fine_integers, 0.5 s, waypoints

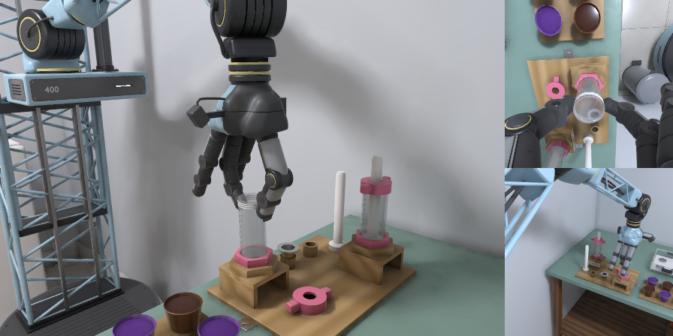R 913 -29 962, 0 0 -100, -99 11 0, 35, tips 0 -30 176, 30 106 172, 0 28 178, -30 102 174. Camera 1332 -430 1164, -70 67 -25, 70 72 -1
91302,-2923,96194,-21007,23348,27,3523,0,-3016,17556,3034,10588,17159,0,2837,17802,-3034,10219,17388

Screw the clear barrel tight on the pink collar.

91241,-2990,96192,-19325,24776,49,2016,0,-1602,17148,3034,10553,17181,0,637,17103,-3034,10752,17027
